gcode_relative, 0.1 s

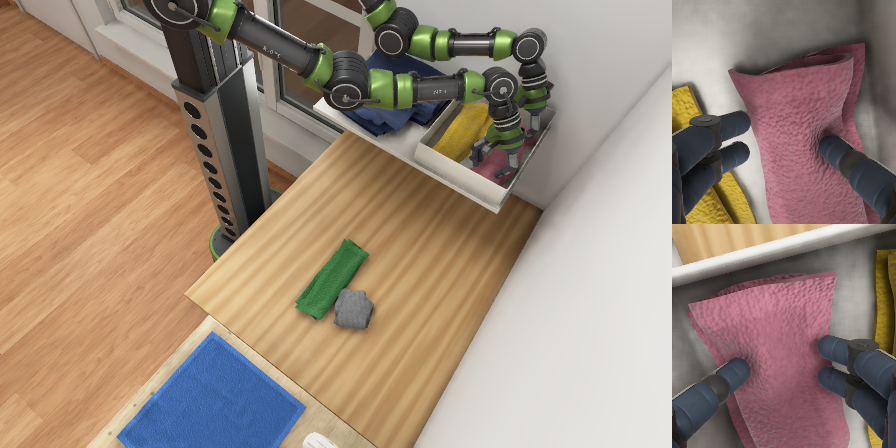R 737 80 372, 0 -1 -100, -97 24 -1, 45, tips 0 -32 145, 12 31 147, -12 30 146. L 752 247 374, 0 0 -100, 89 -46 0, 46, tips 0 33 146, 12 -31 147, -12 -31 147. Base. Camera 704 -767 1241, -22 47 -85, 87 50 5

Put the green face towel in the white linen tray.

T1 G91 G1 X-1.0 Y0.2 Z0.9 A0.0 B0.0 C0.0 S45.7
T2 G91 G1 X-0.7 Y0.1 Z1.1 A0.0 B0.0 C0.0 S45.3
